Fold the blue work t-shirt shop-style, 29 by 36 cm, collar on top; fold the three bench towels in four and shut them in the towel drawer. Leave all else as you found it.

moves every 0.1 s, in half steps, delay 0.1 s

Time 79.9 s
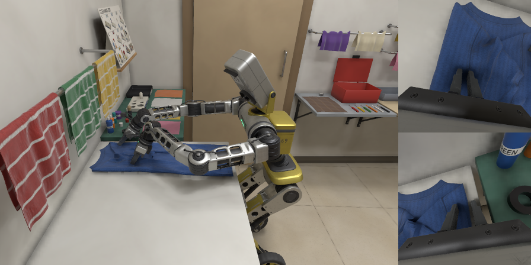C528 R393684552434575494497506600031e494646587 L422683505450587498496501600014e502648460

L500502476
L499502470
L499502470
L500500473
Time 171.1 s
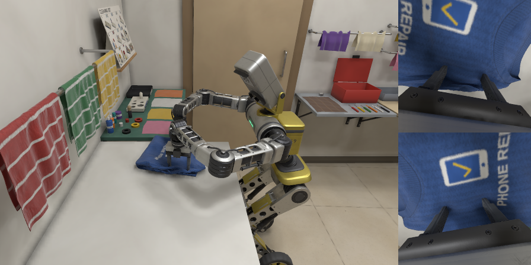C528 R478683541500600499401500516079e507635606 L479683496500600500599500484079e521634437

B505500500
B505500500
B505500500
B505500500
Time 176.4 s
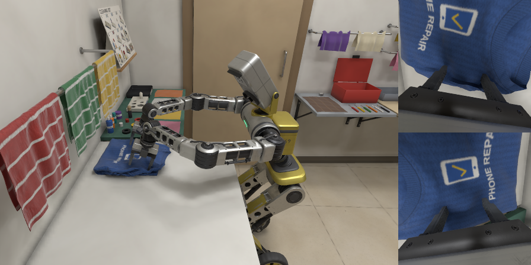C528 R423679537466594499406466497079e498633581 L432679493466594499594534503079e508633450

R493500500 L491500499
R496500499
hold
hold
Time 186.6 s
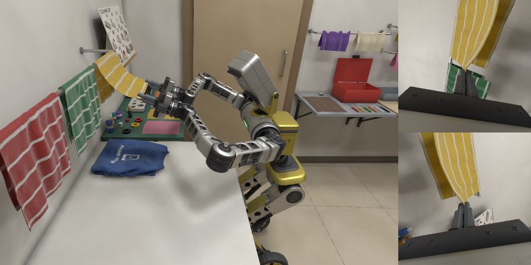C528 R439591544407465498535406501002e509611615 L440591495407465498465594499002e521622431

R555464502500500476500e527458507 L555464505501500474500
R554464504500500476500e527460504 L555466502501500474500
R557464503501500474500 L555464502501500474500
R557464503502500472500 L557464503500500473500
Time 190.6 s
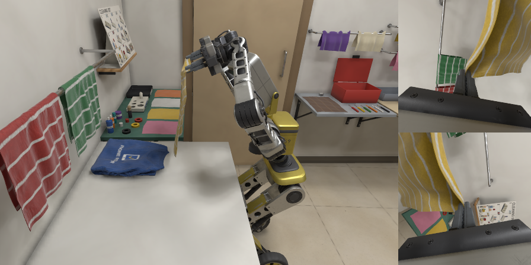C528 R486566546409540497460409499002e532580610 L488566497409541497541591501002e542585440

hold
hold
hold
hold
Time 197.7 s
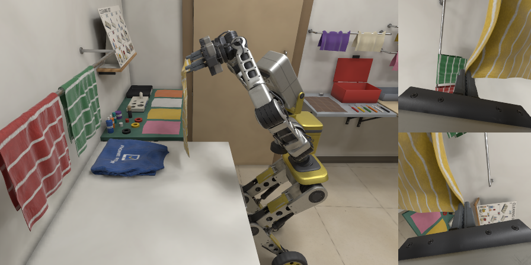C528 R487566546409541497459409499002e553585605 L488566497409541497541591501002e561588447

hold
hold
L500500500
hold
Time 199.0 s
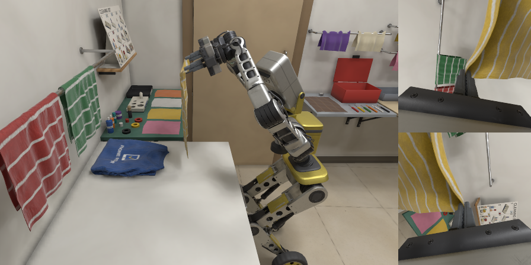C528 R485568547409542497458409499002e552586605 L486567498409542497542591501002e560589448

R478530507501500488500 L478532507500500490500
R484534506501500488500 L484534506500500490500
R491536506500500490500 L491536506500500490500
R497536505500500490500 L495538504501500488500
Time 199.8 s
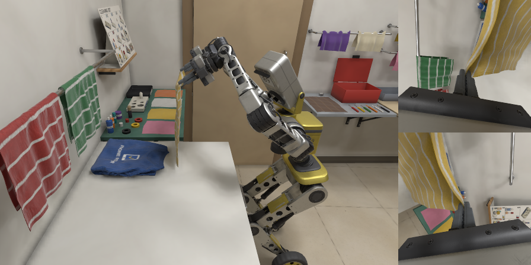C528 R480582549417556498444417498002e547591607 L482582500417556498556583502002e556593449

R539542503500500486500e505504518 L539540503500500486500e507504483
R540540502502500484500 L540540502500500486500e509502484
R540538502502500484500 L540538502500500486500
R540538502500500486500 L540538502499500484500
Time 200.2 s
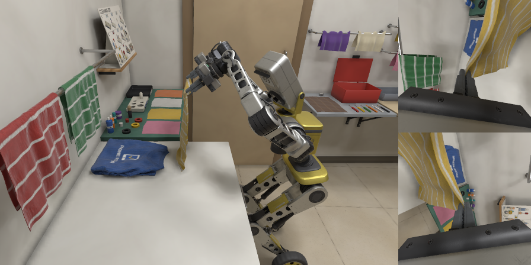C528 R488591549423564498436423498002e548592610 L490591500423564498564577502002e557595445

R542538503500500486500 L542538503500500483500
R544536504500500483500 L544536504502500484500
R545534502502500484500e510496514 L545536502500500486500
R545536502500500486500e517488517 L545536502500500486500e513498485
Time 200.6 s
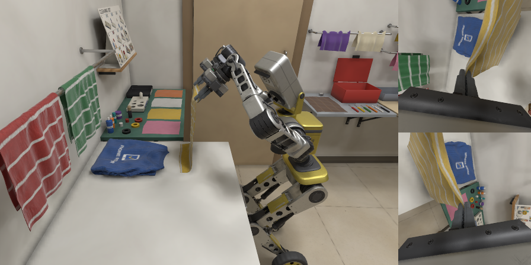C528 R498599550431572498428431498002e547594613 L499599501431572498572569502002e557596443

R545536502500500486500e513492516 L545536502500500486500e519490484
R543538501500500486500e512494514 L543536501500500486500e516494484
R543538501500500486500e515492513 L542538500500500486500e515496486
R543538501500500486500e511498512 L542540500500500486500e518496485
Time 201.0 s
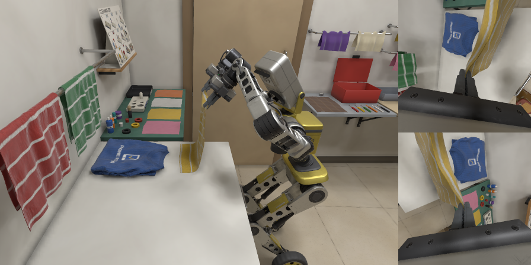C528 R507607550438579498421438497002e551592617 L509607501438579498579562502002e560595439

R540540502500500486500 L542540503500500486500e514498488
R540542502500500486500 L540542502500500486500
R540540502500500486500 L540540502500500486500
R540540502500500486500 L540540502500500486500
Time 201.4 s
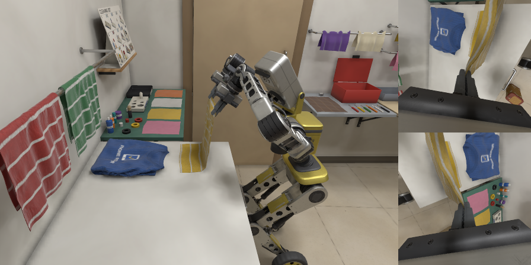C528 R516616551447585498415447497002e552593619 L518616501447585498585553503002e563595437

R538540502500500486500 L539540500500500486500
R536540501500500486500 L536540501502500487500
R534540500501500488500 L533540501501500488500
R533540501501500491500 L533540501500500490500
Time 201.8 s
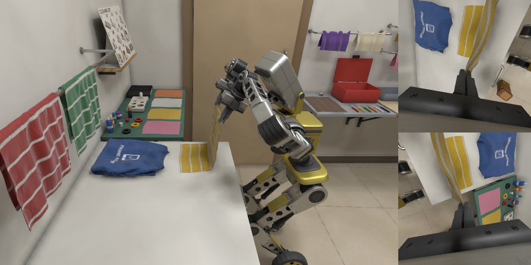C528 R525625551455590499411455497002e551595621 L526625501455589499589545503002e562598434

R533538501500500493500 L533538501500500490500
R532536500499500492500e500504507 L530536502500500493500
R529536501500500490500e501504506 L529538501500500493500
R526536501501500491500 L527538500501500491500
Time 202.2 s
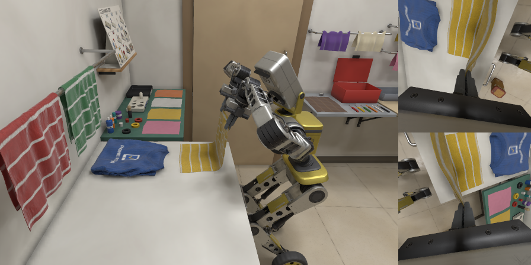C528 R533634551462592499408462497002e550597622 L534634502461592499592539503002e562600432

R520530502500500493500 L520530499500500493500e502504494
R514522500 L514520500499500494500
R509512501500500497500
L502502501501500498500
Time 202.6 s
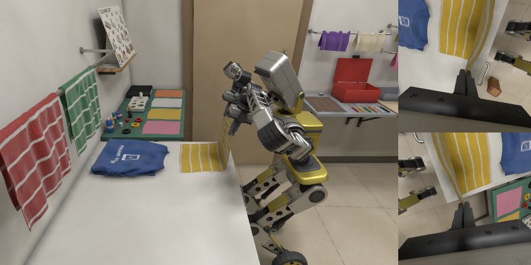C528 R537640551465594499406465497002e550598623 L538640502465594499594535503002e562601432

hold
L500500500
hold
hold
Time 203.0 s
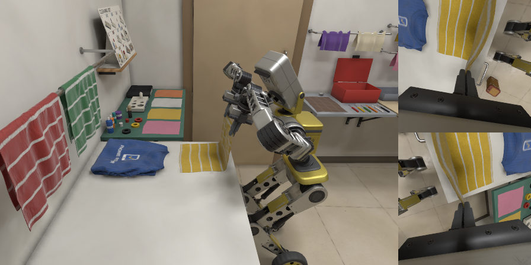C528 R537640551466594499406466497002e550598623 L538640502466594499594534503002e562601431

hold
hold
hold
hold
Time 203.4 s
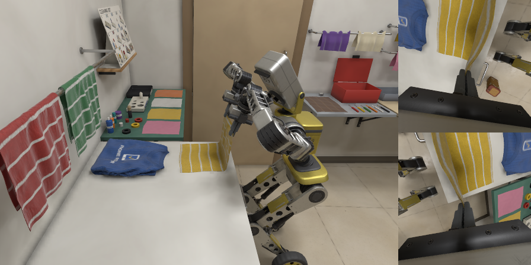C528 R537640551466594499406466497002e550598623 L538640502466594499594534503002e562601431

hold
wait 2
R487500498500500497500 L488500499500500497500
R473502496501500496500 L474502499501500496500
R459506496501500491500 L458508497500500493500
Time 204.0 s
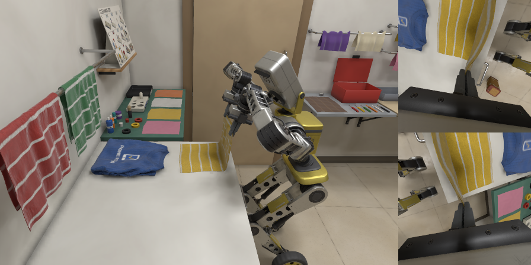C528 R536640551466594499406466497002e549599623 L538640502466594499594534503002e562602432

R449510496500500490500 L449510496500500490500
R443512497500500490500 L443512497500500490500
R443514497500500490500 L443514497500500490500
R445518495500500490500 L445518495500500490500
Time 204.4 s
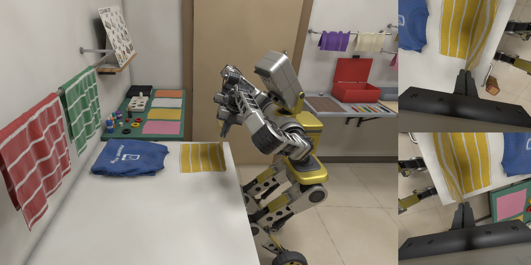C528 R526642550473596499404473497002e545603621 L527642501473596499596527503002e558605433

R445524495500500490500 L445522495502500490500
R443528494501500491500e483516483 L446528496501500491500e482516512
R445532495501500491500 L446534496500500490500e482514515
R449534496500500490500 L451536497500500490500
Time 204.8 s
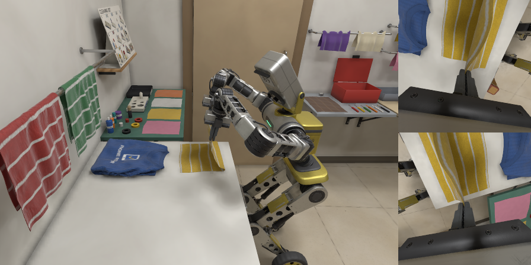C528 R513647549481598500402481497002e541607618 L515647500481598500598519503002e553609436

R451538497500500490500 L453536497501500491500
R455538495501500491500 L456536496500500493500
R457538494500500493500 L459538496500500493500
R461540497499500494500 L461540497500500493500
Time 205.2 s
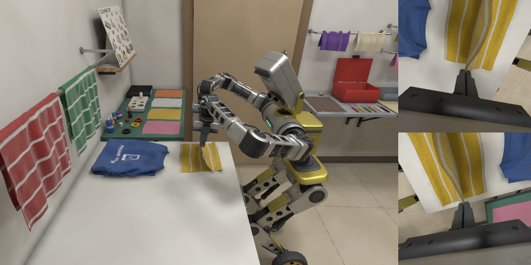C528 R503655548488599500401488497002e537612614 L505655500488599500599512503002e548614439

R462540498499500494500 L463542496500500493500
R465540497500500493500 L465542497500500493500
R468542497502500494500 L468540497501500496500
R471540496501500496500e490516483 L472538498501500496500
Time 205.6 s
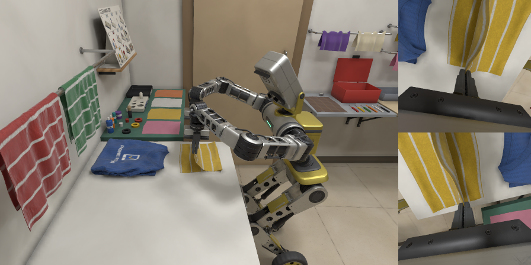C528 R493665548494600500400494497002e533619609 L496665499494600500600506503002e544620443

R473536496499500494500e492514484 L477536498501500496500
R476534500 L477534498501500496500
R477534498 L477534498500500497500
R480532498501500498500 L480532498500500497500
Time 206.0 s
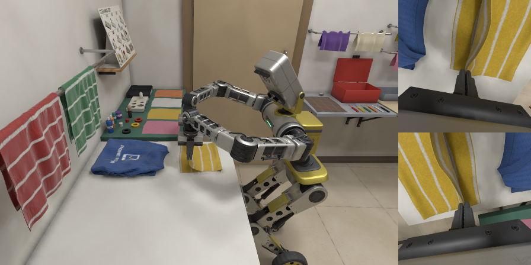C528 R488672547497600500400497497002e531622606 L491672498497600500600503503002e542623446

R481530499 L483530500
R483528500500500497500 L483528500501500498500
R484526498500500497500 L486528500
R488522499 L488522499500500497500
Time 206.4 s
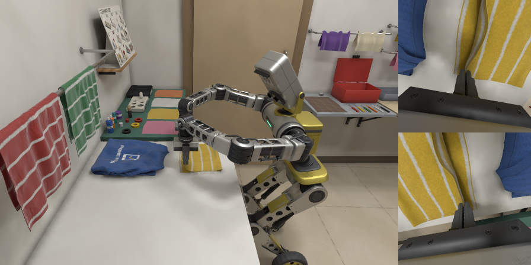C528 R484678547499600500400499497002e529625603 L487679498499600500600501503002e540627448

R493514500 L494514498
R496506499 L497506500
L500502500
hold
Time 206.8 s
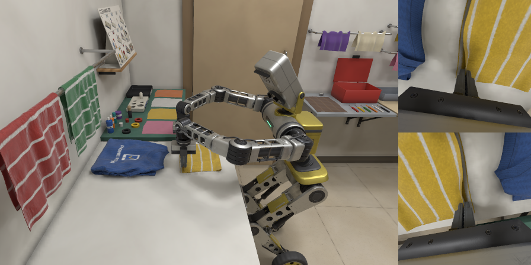C528 R482682547499600500400499497002e529628602 L485682498500600500600500503002e539629450

hold
R501502506500500497500 L498502499
R499504509500500497517 L497504498500500500517e502492501
R493506507 L490504500e499492509
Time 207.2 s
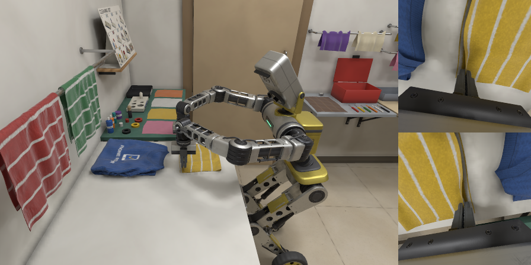C528 R482682548500600500400500497002e529628602 L485682498500600500600500503002e539629450

R485504504500500500537 L483500500500500500531e495500514
R477500501 L478500499
R477494498 L477496498
R490476498 L486474500
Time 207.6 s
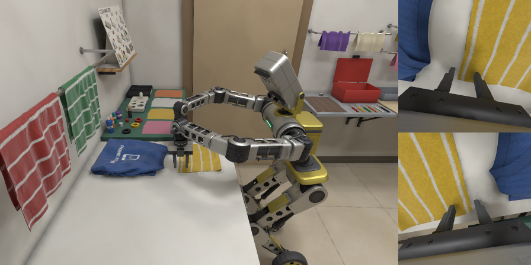C528 R478683548501600500400501497044e528629600 L481683498500600500600500503044e538628452

R503456495e503472495 L496454499
R515454493500508500500 L502456497500492500500
R521466491500516500500 L502472497500484500500
R531478487500526500500 L502486497500474500500
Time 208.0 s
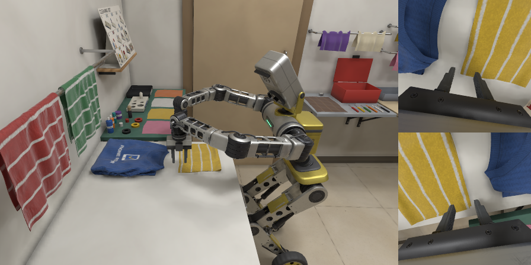C528 R480675547501600500400501501044e529624599 L480675497500600500600500507044e538625454

R541480483500532500497 L504490498500468500497
R552484478500534500500 L504494498500466500500
R557486474501536498500 L504496498500466500500
R562488470501536498500e507482505 L507496497500464500500
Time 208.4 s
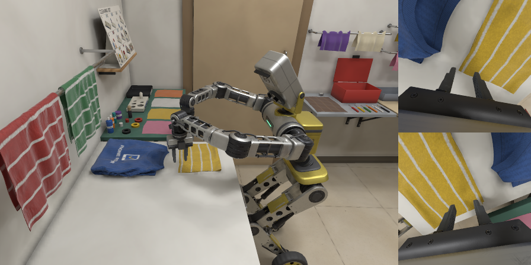C528 R489671543500600500403500524041e530621602 L481673497500600500595500530041e538624454

R566490468498534499500e506478502 L507496497500464500500
R566492466498534499500 L506496499500466500500
R561494465500536500500 L504498501500466500500
R555494463501536498500 L506500499500466500500e502492497
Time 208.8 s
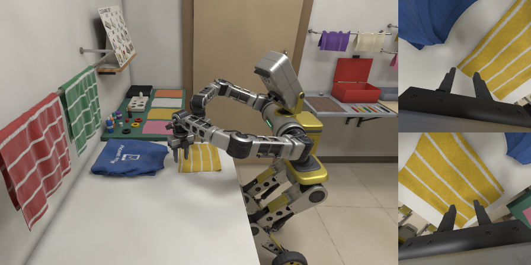C528 R503669536500600500413500549041e531617602 L482672497500600500584500554041e539623452

R550496464501534498500 L506498499500466500500
R540498464499534502500 L503498500500466500500
R531500463498534503497 L503500500500466500497
R525502461497534505500 L503502500500466500500
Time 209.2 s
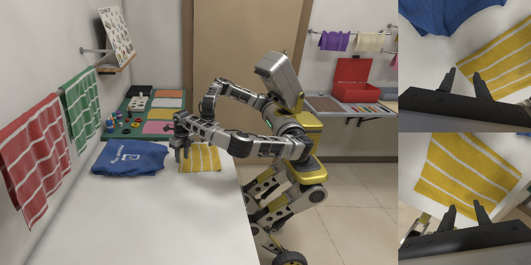C528 R513668528499600500428500570041e532614598 L483672496500600500567500574041e539622452

R522502462497534505500 L503502500500466500500
R522504462495534507500e505482472 L503504500500466500500
R520508461497534508500 L503504500500466500500e501496498
R520510458497534508500 L503504500500466500500
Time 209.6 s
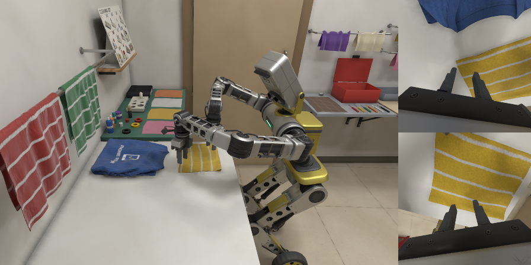C528 R518669519495600498449499586038e532612592 L484672496500600500546500589038e540622451

R518510457495534507497 L502506501500466500500
R517512455495534507500 L502508501500468500497
R515512454497534508500 L503508500502468501500
R511514454497534508500 L503508500502466501500
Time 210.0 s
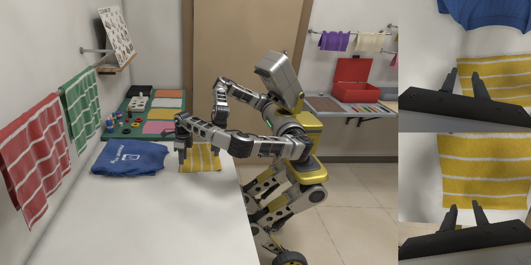C528 R522671510489599498472499596035e533609584 L484674496500600500522500598035e540622451

R508516454497532508500 L502508501500466500500e499498502
R505514462497526505500 L502506501500474500500e499496502
R504510473498518503500 L500504500500482500500
R502506487499510502500 L500504500500490500500
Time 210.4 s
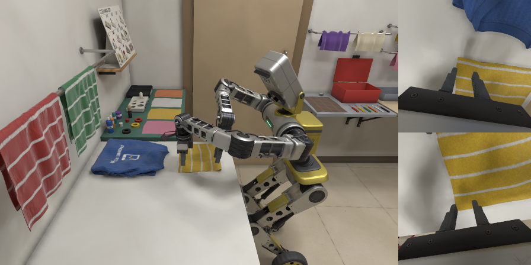C528 R523674501484599499494500600035e535609573 L485675496500600500500500600035e540622450

L500502500
hold
R500500500
L500500500
R498508499 L500508500
R498516499 L500516500
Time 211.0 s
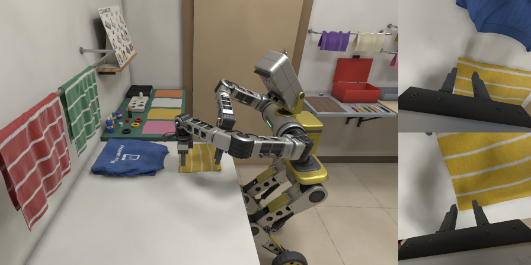C528 R524675500483599499497500600035e535609571 L484676496500600500497500600035e540622450

R497526500 L497524500
R497530500 L497528500
R499530502500500503500 L499530502501500498500
R499524502 L500524500
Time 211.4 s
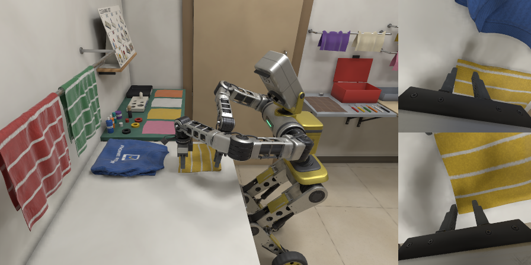C528 R523680500484599499497500600035e534612571 L484680496500600500497500600035e539625450

R500520500 L500518500
R500518500 L500516500
R500514500 L500514500
R500510500500500500497e501498498 L500510500
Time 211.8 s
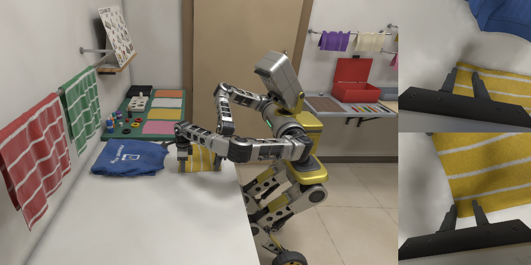C528 R523684500482598500497500600035e533614570 L484685496500600500497500600035e539627450

R500508500500500500496 L500508500500500500497
hold
R499510502501500498503
hold
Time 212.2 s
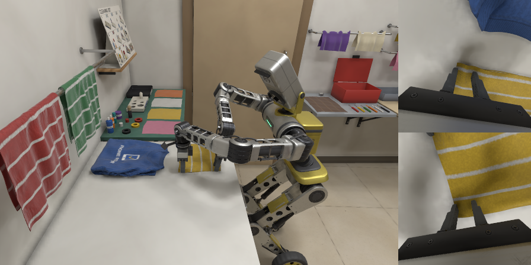C528 R523685500482598499497500600031e534613570 L484686497500600500497500600032e539628450

hold
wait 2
R499508502
R499508502500500500496 L500508500500500500497
R500506503 L499508502
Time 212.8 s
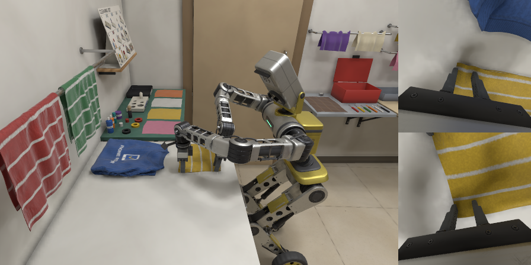C528 R523685500483598499497501600032e533614570 L484686497500600500497500600032e539628450

R499506504502500501496 L500508503500500497497
R498508506 L499508504
R500508507501500498496 L501508506500500500496e500494503
R499508509501500498500 L501508506
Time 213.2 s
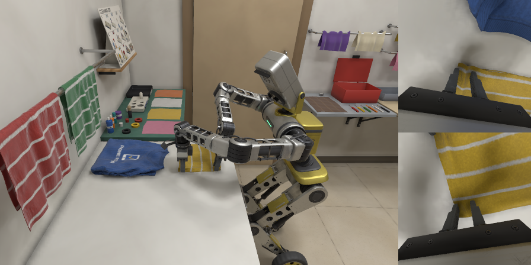C528 R523685500482598499497501600023e533613571 L484686497500600500497500600023e539628450

R499508509501500498495 L501508506501500498495
L500508507
R498508506502500501496 L500508507500500500496
R500508507
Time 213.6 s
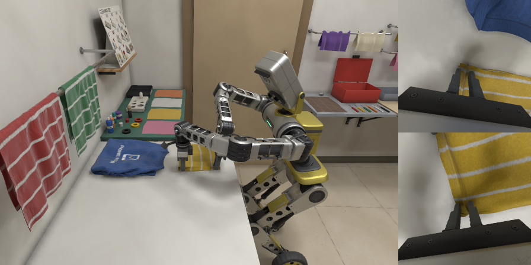C528 R523685501483598499497501600015e533613572 L484685498500600500497500600015e539627451

R499508509501500498493 L499508504498500499493
R499508512501500498493 L499508509500500497493
R499508512 L500508510501500498495
L500508507
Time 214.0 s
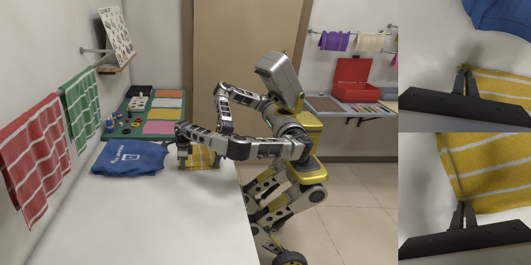C528 R523685503482598498497501600007e533613573 L484685499500600500497500600006e538627452

hold
hold
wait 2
R499502504 L499502502
R499496504 L499494502
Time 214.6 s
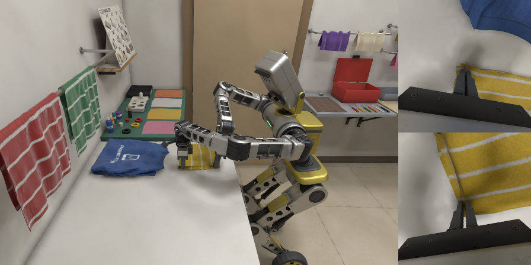C528 R523685503482598498497501600007e533613574 L484685500500600500497500600003e538627452

R500486503504500498495 L500484503
R500476503 L500476503
R499474504 L501474506
R498474506 L500474507
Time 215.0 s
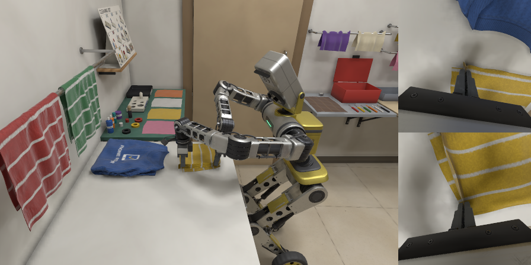C528 R523681504483599500497499600003e533612574 L484682500500600500497500600003e538625453

R500474510 L500474510
R499476512 L499474512
R499482512 L499480512
R500488510 L499488509
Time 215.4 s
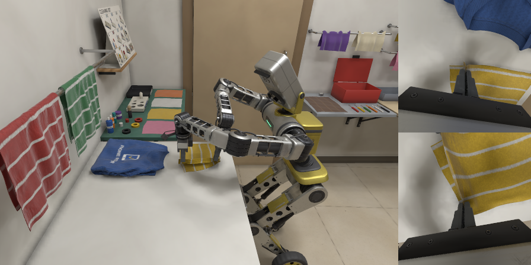C528 R522676506483599500497499600003e534609576 L484676503500600500497500600003e538623455

R499494504 L499494504
R500498500
hold
hold
R500500500
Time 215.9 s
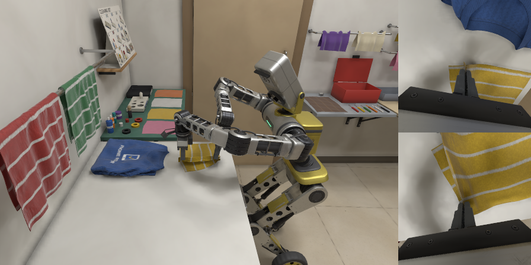C528 R523675507483599500497499600003e534609578 L484675504500600500497500600003e538622456

hold
R500506497 L500508497
R500514493e501500491 L500516493
R500522490 L500522490
R501524488497500500500 L501526488
R501526488 L500528490499502502500
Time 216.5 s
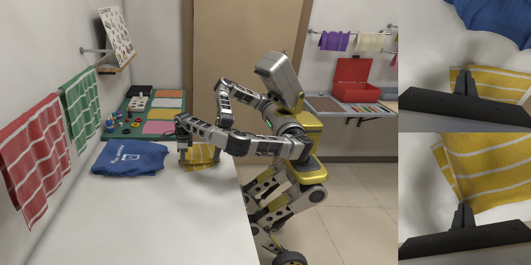C528 R523677506483599501497499600003e534609576 L484678502500600500497500600003e538624455

R501524488 L501524491499502502510
R501520491 L501518491500500500506
R500514493 L499512487500500500524
L501506478e505498486
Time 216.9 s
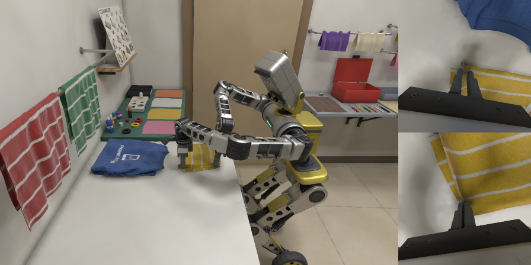C528 R523683503483599499497500600003e533612573 L484683500500600500497500600007e538626452

L502500472500500500536e507492483
L502488484
L502480501500500500504
L504482512
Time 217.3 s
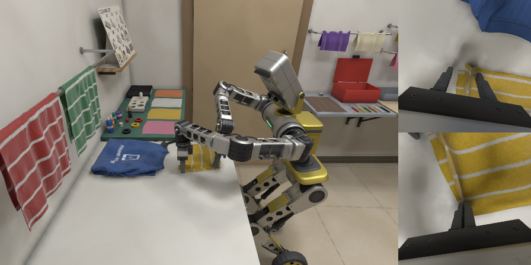C528 R523683503483599499497500600003e533612573 L484683496500600500498500600054e540625449

L504494515
L504504515
L502508511
L500506507
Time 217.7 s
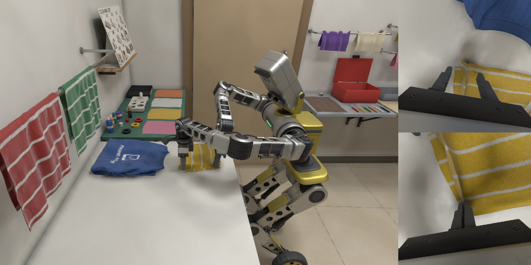C528 R523683503483599499497500600003e533612573 L485681499500600500498500600058e539624451

hold
hold
hold
L506504499501500498495
L509506501503500500487
